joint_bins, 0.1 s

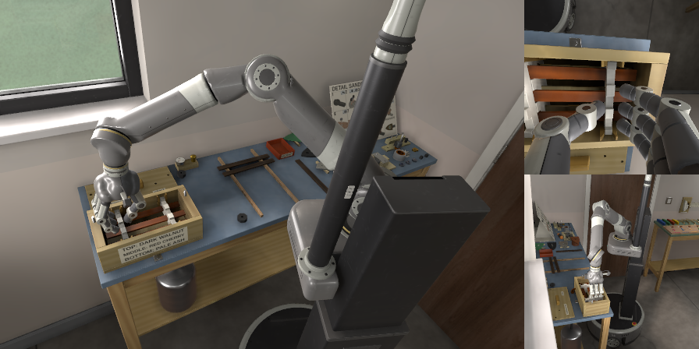R joints -53 51 39 78 -49 66 -35, 200 661 112, -4 9 -99, -38 92 10, 19, tips 0 -22 176, 30 20 178, 0 20 179, -30 20 178. Torso joints 820. Base. Camera -500 416 866, 75 -17 -63, -13 -99 11

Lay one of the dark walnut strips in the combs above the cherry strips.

131 123 132 127 127 136 125 32 128 128 128 128 128 128 128 128 128 128 128 128 128 128 128 128
